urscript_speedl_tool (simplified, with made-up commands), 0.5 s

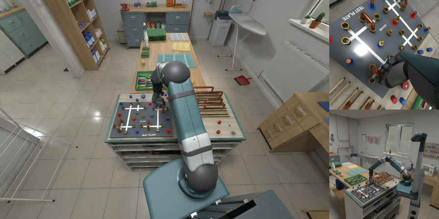R -14 712 617, 60 80 2, -80 60 -4, 10, tips 15 33 124, 23 58 125, 6 58 125. Base. Head -21 51. Camera 792, 0 78 62, 100 0 0

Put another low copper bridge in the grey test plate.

speedl(in_tool([-0.002, 0.003, -0.001, 0.00, 0.00, 0.00]), a=5)
rq_move(255)
set_thumb([-0.001, -0.013, 0.004])
set_index([0.001, 0.005, 0.000])
set_middle([0.001, 0.005, 0.002])
set_base([0.000, 0.000, 0.000])
set_head([0.00, 0.00])
